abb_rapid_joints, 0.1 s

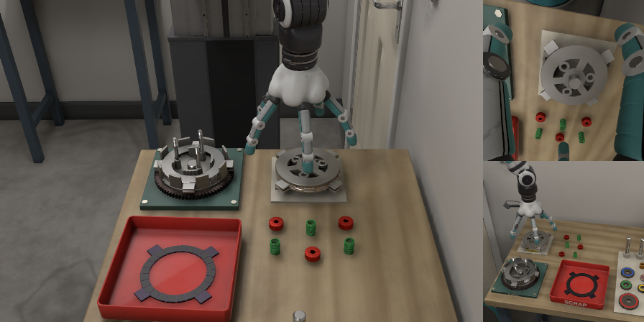R joints -25 35 117 -1 28 -20, 477 190 954, 0 -1 -100, 70 71 -1, 158, tips 0 -96 144, 91 -29 143, 57 79 142, -57 79 142, -91 -30 143. Torso joints 816. Base. Camera 1372 173 1562, -80 -8 -59, -7 100 -5
MoveAbsJ [-24.5,35.5,117.0,-0.6,27.6,-20.3], vmax, fine, tool0;
g_MoveTo 158.1;
Set_thumb [0.0,-96.0,143.5];
Set_index [91.2,-29.3,143.2];
Set_middle [57.4,79.2,141.9];
Set_ring [-56.7,78.5,142.5];
Set_little [-90.9,-29.5,143.1];
Set_torso [815.7];
Set_base [0.0,0.0,0.0];

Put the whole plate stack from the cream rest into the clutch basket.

MoveAbsJ [-26.0,35.7,117.9,0.1,26.6,-19.4], vmax, fine, tool0;
Set_thumb [0.0,-95.9,142.9];
Set_index [91.3,-29.2,143.1];
Set_middle [55.9,78.0,143.3];
Set_ring [-56.3,78.0,142.9];
Set_little [-91.0,-29.7,143.1];
